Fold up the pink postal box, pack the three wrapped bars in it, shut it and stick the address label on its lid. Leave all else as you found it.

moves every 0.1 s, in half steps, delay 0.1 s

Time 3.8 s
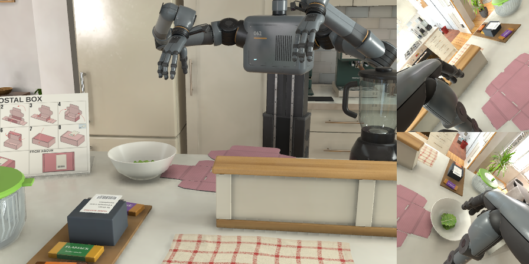C516 R479566680502600500453501411096t517487622i529606623m506607625r482607621e462544783 L584546636501600501546499589096t517513622i529394623m506393625r482393621e664553680

R531496490490504479500e499498504
R540492486486506472500e499500506
R549488484483508466500e498502508
R557480482481510457500e501508506
R565472481481512447500e500508508
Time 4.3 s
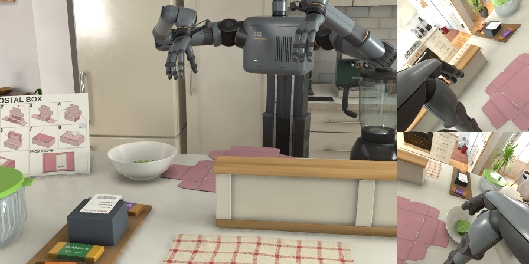C516 R490564676526596487449502414096t517487622i529606623m506607625r482607621e462544784 L584546636501600501546499589096t517513622i529394623m506393625r482393621e664553679

R569466482481516437500e500506508
R569456482481518428500e499508512
R567442484482520420500e499506514
R562432487486522411500e499508514
R552420489491524402500e502514511
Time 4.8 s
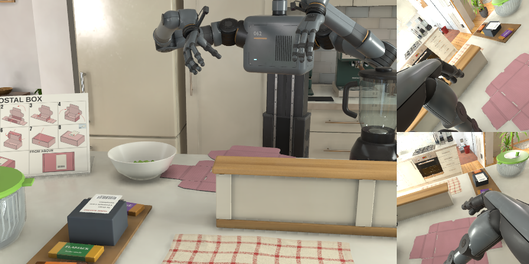C516 R511550670574556464443525422096t517487622i529606623m506607625r482607621e462546787 L584546636501600501546499589096t517513622i529394623m506393625r482393621e664553679

R535410489497526393500e502514511
R516404491500526385500e501512513
R491406492504526378500e501510516
R467410491509524373500e501512516
R442422492512524368500e500510518
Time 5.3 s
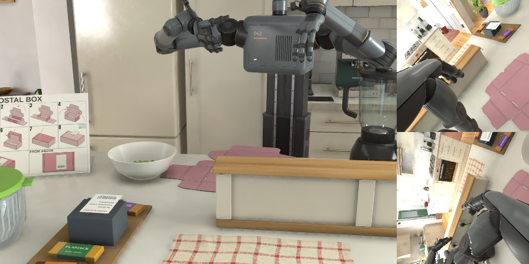C516 R516522666574468442480572434096t517487622i529606623m506607625r482607621e462548791 L584546636501600501546499589096t517513622i529394623m506393625r482393621e664553680

R422438491515522362500e501508516
R412458491519518357500e501512513
R409478493519516355500
R419496495519510355500
R431508495518506352500e502510498
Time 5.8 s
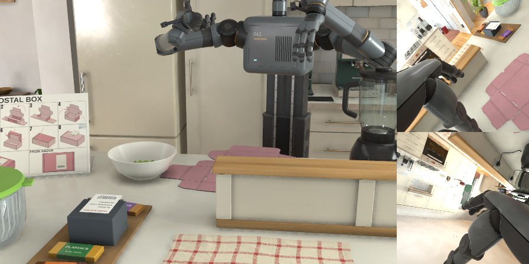C516 R488508663474441423570543443096t517487622i529606623m506607625r482607621e462551794 L584546636501600501546499589096t517513622i529394623m506393625r482393621e664553679

R444518496517504354500e503508497
R453520500515504366500e501500496
R458522503516508381500e498492500
R461522510516514397500e498488502
R468526516519516410500e497482503
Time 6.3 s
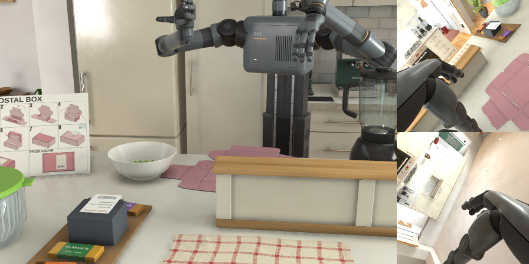C516 R474516663437509423570463438096t517487622i529606623m506607625r482607621e462550793 L584546636501600501546499589096t517513622i529394623m506393625r482393621e664553679

R477534522524518419500
R489538524524518425500
R500542527525518432500
R510546529528516438500
R518546532528516445500
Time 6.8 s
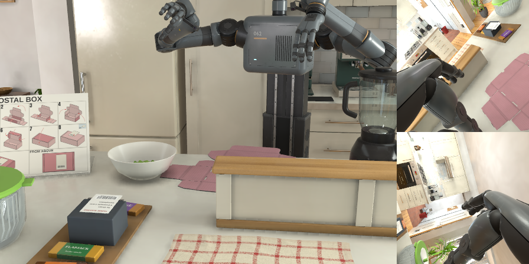C516 R471529670453567442521445419096t517487622i529606623m506607625r482607621e461546795 L584546636501600501546499589096t517513622i529394623m506393625r482393621e664553679

R523542536529514451500e498480508
R527538537528512457500e498480508
R527534537526512463500e499482506
R527532537527512469500
R525526534524510474500
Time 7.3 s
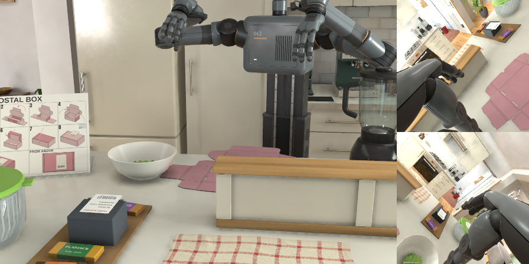C516 R478541681482593468490466407096t517487622i529606623m506607625r482607621e461541797 L584546636501600501546499589096t517513622i529394623m506393625r482393621e664552680

R522522529519508480500
R519518525516506483500
R514514521515504489500
R509508514510504492500
R507504508505502495500
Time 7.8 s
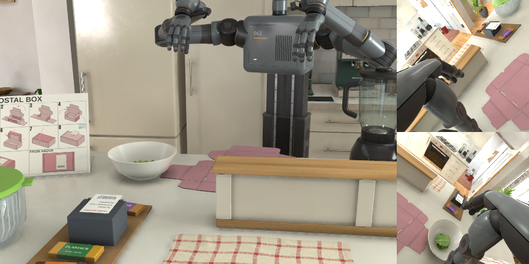C516 R484546689496599485479484403096t517487622i529606623m506607625r482607621e461540797 L584546636501600501546499589096t517513622i529394623m506393625r482393621e664552680

hold
hold
hold
B500500496
B500500488
B500500477
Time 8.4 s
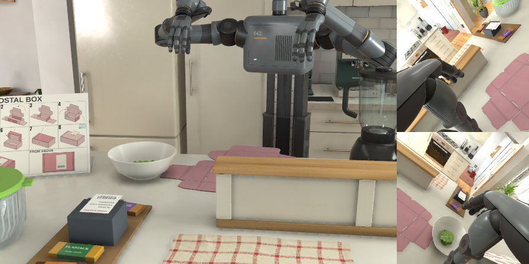C516 R484547690497599486478486403096t517487622i529606623m506607625r482607621e461540799 L583546636501600501546499589096t517513622i529394623m506393625r482393621e663552679

R497500503 B500500467
L495498503 B500500459
R495500503 L495498503 B500500451
B500500445
R500500502 L498500500 B500500438
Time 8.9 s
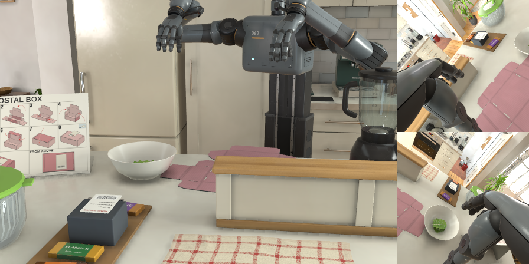C516 R471547707495599487464486408096t517487622i529606623m506607625r482607621e465540820 L561546639501600501559499581096t517513622i529394623m506393625r482393621e644552669

R502500502500502500500 B500500433
L500500502 B500500428
B500500424
B500500420
R500498502 B500500419
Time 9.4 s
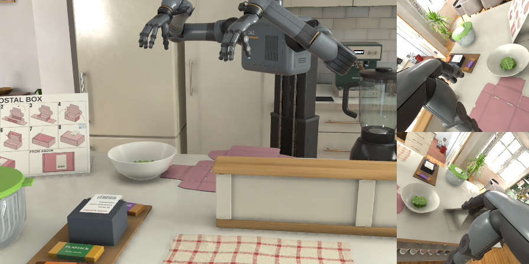C516 R452547747491599489438486423096t517487622i529606623m506607625r482607621e479540854 L518546655501600500580499560096t517513622i529394623m506393625r482393621e609552659

B500500419
B500500420
R502500500 B500500421
B500500424
B500500428
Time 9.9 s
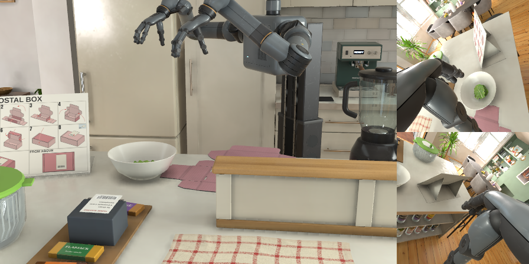C516 R447547787489599492419486443096t517487622i529606623m506607625r482607621e504540885 L485546680501600500593499536096t517513622i529394623m506393625r482393621e570552660

B500500433
B500500439
B500500447
B500500455
R501500496 B500500462
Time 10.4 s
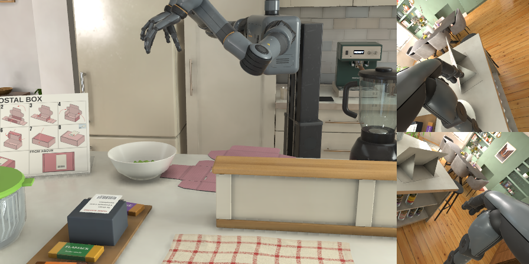C516 R451547821487599495408486463096t517487622i529606623m506607625r482607621e528540902 L463546709501600500599499513096t517513622i529394623m506393625r482393621e542552668

B500500470
L501500496 B500500480
R500498498 B500500490
R499498496500498500500 L503500497 B502500498
B509500506
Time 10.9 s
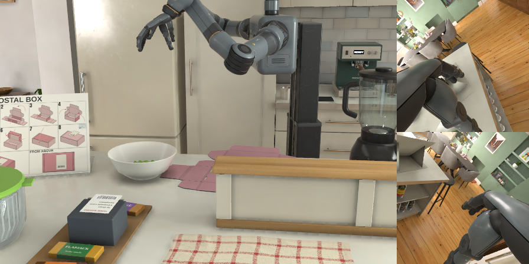C516 R454547833487599496405486471096t517487622i529606623m506607625r482607621e535540906 L457546720501600500600499504096t517513622i529394623m506393625r482393621e534552672

R498500498 B519500514
B530501521
R486506497 L486506497 B540501527
B548501531
B554502534
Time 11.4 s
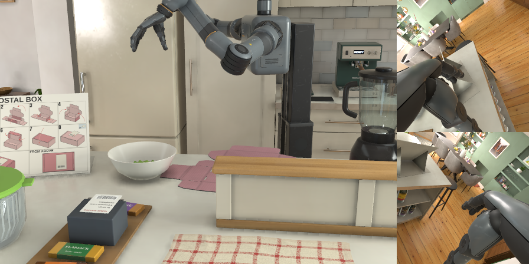C516 R433546819487599494408486463096t517487622i529606623m506607625r482607621e508540900 L445546707501600500599499512096t517513622i529394623m506393625r482393621e526552666

B558502538
L503500497 B561502539
B562502539
B560502539
B556502537
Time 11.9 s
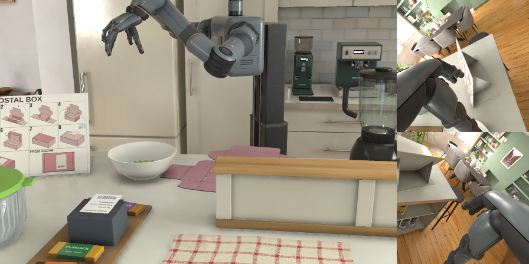C516 R400547794488599493414486451096t517487622i529606623m506607625r482607621e459540882 L427546685501600500597499526096t517513622i529394623m506393625r482393621e512553653

B551502533
B545502528
B537501522
B527501515
R507496506 L505496507 B516501509
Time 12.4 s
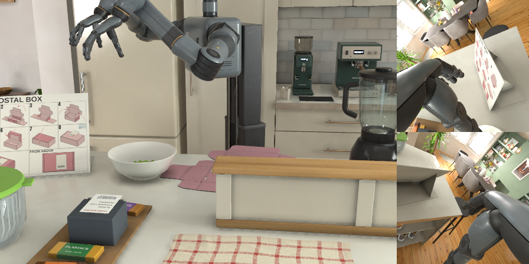C516 R375547769489599492420486441096t517487622i529606623m506607625r482607621e427540866 L414547663501600500593499537096t517513622i529394623m506393625r482393621e504553644

B506500504
B500500505
B497500514
R504498501 B496500526
L501502494 B496500537
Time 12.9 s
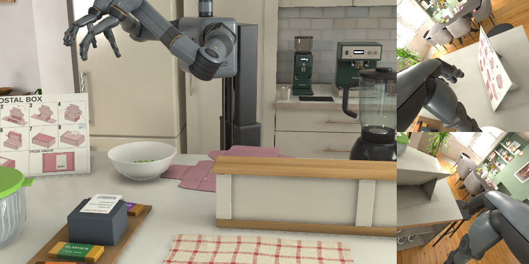C516 R374546764489599491423486438096t517487622i529606623m506607625r482607621e423540862 L419546660501600500591499541096t517513622i529394623m506393625r482393621e508552643

R498502491 B496500545
B495500552
L502498498 B494500558
B493500564
B492500570
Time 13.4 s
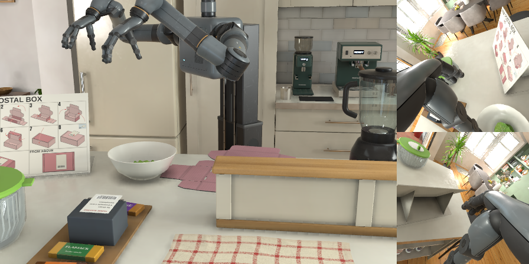C516 R381547735491599489437486424096t517487622i529606623m506607625r482607621e409540842 L446546642501600500581499558096t517513622i529394623m506393625r482393621e537552645

L504500501 B491500575
B491500578
R502500498 B491500580
B491500582
B491500582
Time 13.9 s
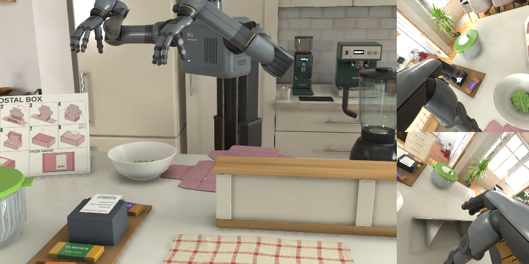C516 R400547702494599487459486410096t517487622i529606623m506607625r482607621e398540809 L486546630501600501563499577096t517513622i529394623m506393625r482393621e577553658

B491500581
B491500578
B491500574
B492500569
B493500564
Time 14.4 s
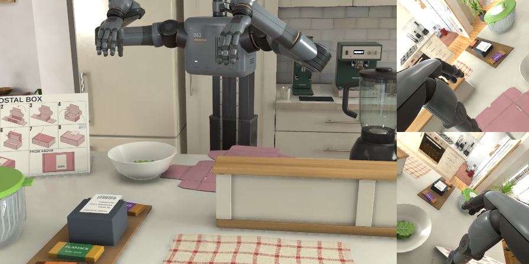C516 R429547674498599486487486402096t517487622i529606623m506607625r482607621e396540776 L532546629500600501538499592096t517513622i529394623m506393625r482393621e611553682

B494500557
B494500548
L496500499 B495500539
B496500530
R496500501 B497500521
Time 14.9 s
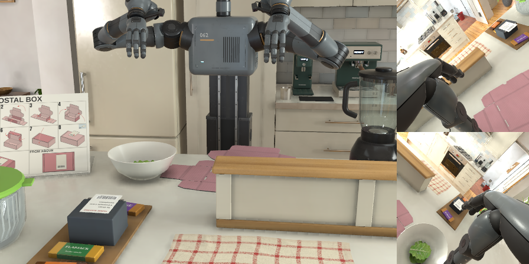C516 R452547660501599486505486401096t517487622i529606623m506607625r482607621e400540756 L562546635500600501520499598096t517513622i529394623m506393625r482393621e627553700

R496500501 B498500511
R496500501 L496498499
hold
hold
hold
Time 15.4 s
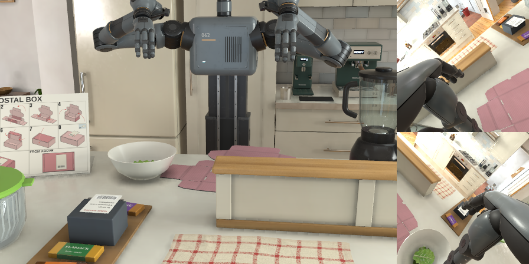C516 R455547658501599486508486401096t517487622i529606623m506607625r482607621e400540754 L566546637500600501517499598096t517513622i529394623m506393625r482393621e629552702

hold
hold
R512542509496516501500t500505501i500496501m500495500r500495500 L518538504497514493500
R523586515491530502500t500510502i499490501m500489500r501490500 L533576507497528487500
R528600504491534502500t500510501i499489501m500488500r501488500 L543590509495532485500
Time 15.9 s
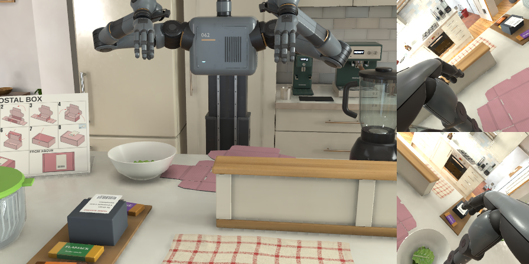C516 R456553659500599484500484401096t517490623i529604624m506605625r482604621e400543756 L568552637504600500525499597096t517513622i529394623m506393625r482393621e633556708

R529598488491536502500t500512501i499488500m500488500r501488500 L545590510495532487500
R531600480491536504500t500512500i499488500m500488500r501488500 L543592507497532485500
R534600483491536504500t500512500i499488500m500488500r501488500 L541590507497532485500
R537598498489534502500t500511500i499488500m500488500r501488500 L540590507495532485500
R536594514489534502500t500512500i499489500m500488500r501488500 L537586508495532485500
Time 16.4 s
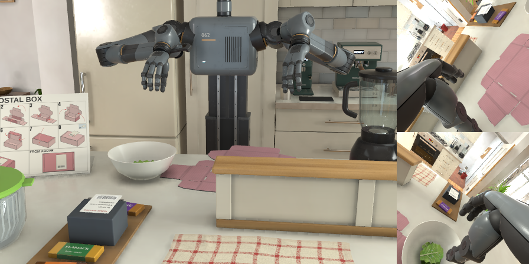C516 R465581657490597477468475409060t517508624i527584625m506585625r484585621e408561745 L580577639517598493553497585096t517513622i529394623m506393625r482393621e642564726

R527576524491528502500t500503500i500498500m500499500r500495500 L530568511496526489500
R519556527493520503500t501515498i499492499m500496499r500496500e525536489 L525552507498520491500
R514548528495518503500t499500500i500498500m500497500r500498500e520528494 L522544505498516491500
R510552529498518502500t500503500e521532498 L522548505498516491500
R503570535496518501500t500509498i499493499m500496499e515536516 L527564506496522489500
